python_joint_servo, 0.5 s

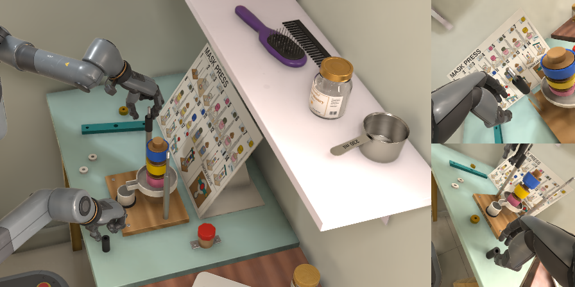R joints -27 51 -41 128 -2 -39 29, 311 -161 63, -1 0 -100, 87 50 0, 29, tips 17 24 123, 26 69 125, 6 70 124, -13 40 67. L joints 6 33 -42 123 0 -79 52, 480 115 177, -1 0 -100, -100 3 1, 28, tips 16 -25 123, 26 -69 125, 6 -69 125, -13 -40 66. Torso joints 763. Base. Camera 139 -1202 1350, 29 67 -68, 94 -32 8
right.servo_j([-0.465, 0.888, -0.724, 2.235, -0.036, -0.681, 0.513])
right.gripper.move(0.029)
right.move_thumb(0.017, 0.024, 0.123)
right.move_index(0.026, 0.069, 0.125)
right.move_middle(0.006, 0.070, 0.124)
right.move_ring(-0.013, 0.040, 0.067)
left.servo_j([0.110, 0.572, -0.736, 2.145, 0.002, -1.383, 0.902])
left.gripper.move(0.028)
left.move_thumb(0.016, -0.025, 0.123)
left.move_index(0.026, -0.069, 0.125)
left.move_middle(0.006, -0.069, 0.125)
left.move_ring(-0.013, -0.040, 0.066)
torso.move(0.763)
base.move(0.000, 0.000, 0.000)

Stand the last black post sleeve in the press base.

right.servo_j([-0.465, 0.890, -0.722, 2.234, -0.033, -0.680, 0.513])
right.move_thumb(0.016, 0.024, 0.123)
right.move_index(0.025, 0.069, 0.124)
left.servo_j([-0.045, 0.594, -0.762, 2.000, -0.136, -1.126, 0.972])
left.move_ring(-0.013, -0.041, 0.066)
